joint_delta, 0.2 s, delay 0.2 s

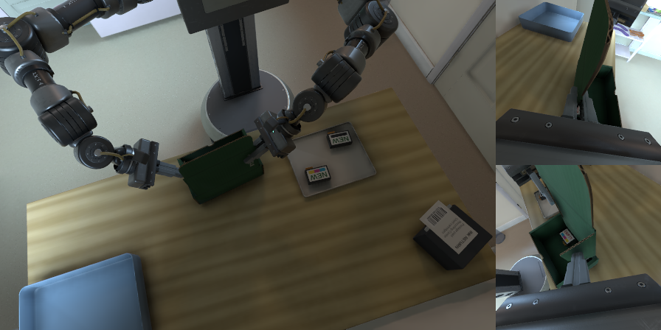R joints 113 54 -119 87 -38 38 -112, 614 -313 162, 22 67 -71, 95 -31 0, 0. L joints 81 6 -66 67 -57 6 62, 631 -132 160, 11 -82 -57, -99 -11 -3, 7. Torso joints 628. Base. Camera 945 -166 872, -38 4 -92, 31 95 -9

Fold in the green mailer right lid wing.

R484531499544512472496500 L470543464690578314459493 B500500500
